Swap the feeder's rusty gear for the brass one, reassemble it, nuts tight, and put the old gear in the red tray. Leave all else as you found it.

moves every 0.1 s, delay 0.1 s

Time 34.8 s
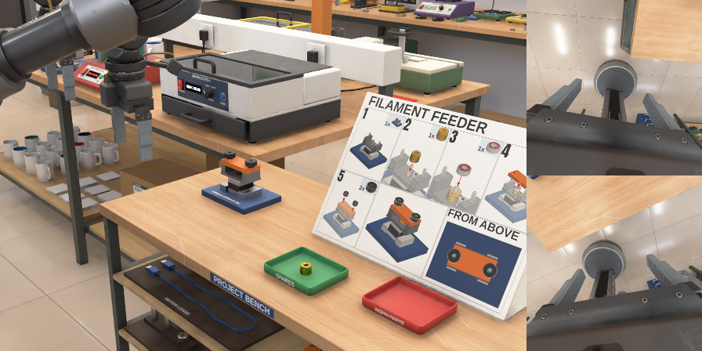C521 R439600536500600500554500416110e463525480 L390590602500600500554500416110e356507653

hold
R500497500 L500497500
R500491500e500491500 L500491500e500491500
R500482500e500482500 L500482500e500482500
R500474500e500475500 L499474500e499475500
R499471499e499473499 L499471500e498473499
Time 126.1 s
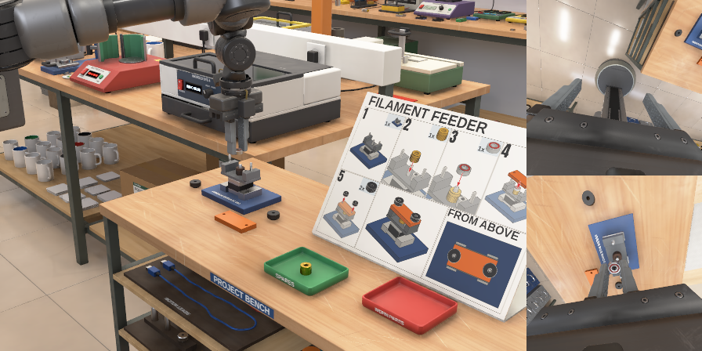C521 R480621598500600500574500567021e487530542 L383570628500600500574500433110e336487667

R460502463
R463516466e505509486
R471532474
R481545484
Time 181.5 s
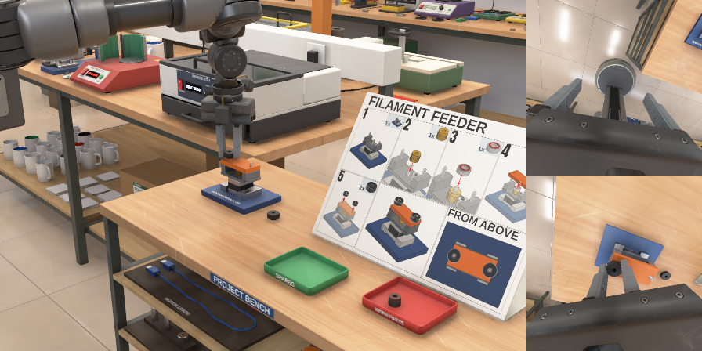C521 R478628608500600500593500463024e483535553 L383570628500600500574500433110e336487667

R500500500500532500500
Re500500500
hold
hold
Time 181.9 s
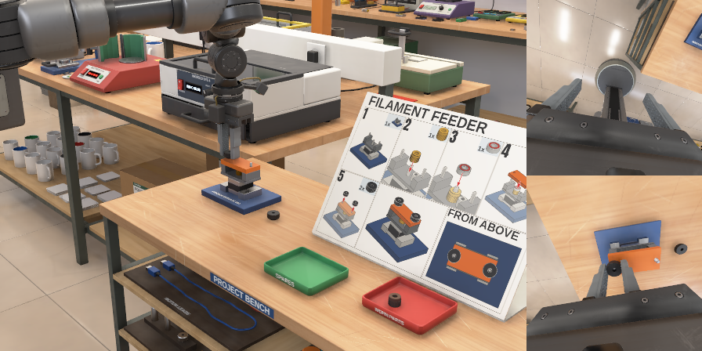C521 R478628608500600500572500431024e484536552 L383570628500600500574500433110e336487668

R500500500500500500510
hold
hold
hold
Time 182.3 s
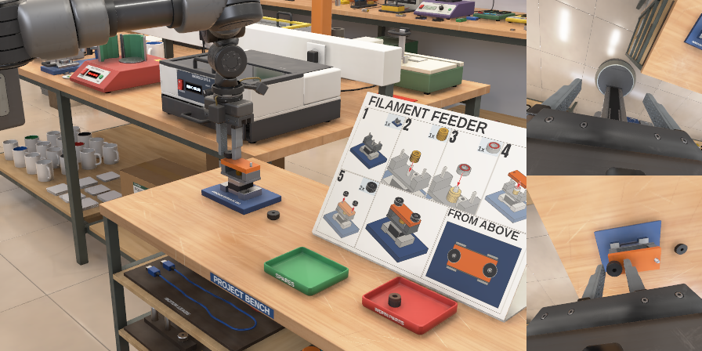C521 R478628608500600500572500430034e484536552 L383570628500600500574500433110e336486668

R499500500500496500500
R499500500500475500500
R500500500500452500500e497490504
R500500500500436500500
R500499500500432500500
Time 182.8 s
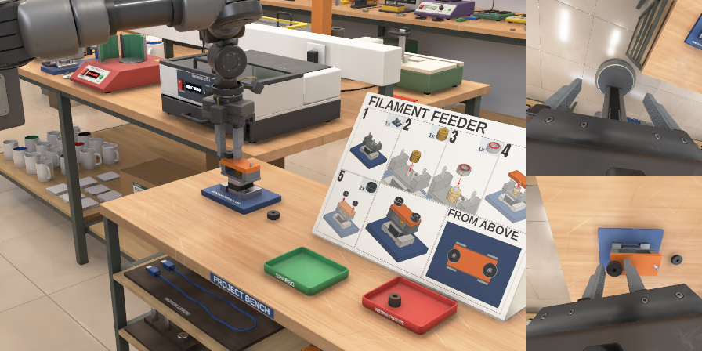C521 R478629608500600500588500453034e483535553 L383570628500600500574500433110e336486668

R499499499500431500500e495486506
R500499500500431500500
R500500499500431500500
R500500500500431500500e498494502
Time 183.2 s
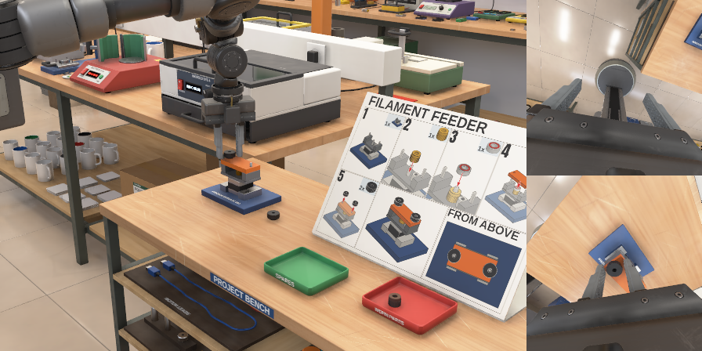C521 R478628608500600500592500539034e482529555 L383570628500600500574500433110e336486668

R500500500500431500500
R500499500500432500500e499498501
R500499500500432500500e501500498
R500500500500432500500
